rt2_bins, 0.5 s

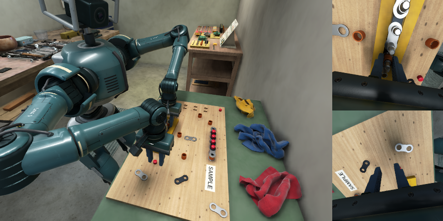R 374 -261 963, 1 1 -100, -99 11 -1, 30. L 353 10 898, 0 0 -100, -99 10 0, 20. Base. Camera 492 -609 1444, -19 78 -59, 97 24 1

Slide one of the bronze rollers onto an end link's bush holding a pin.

0 128 128 128 128 128 128 185 128 128 127 128 128 128 174 128 128 128
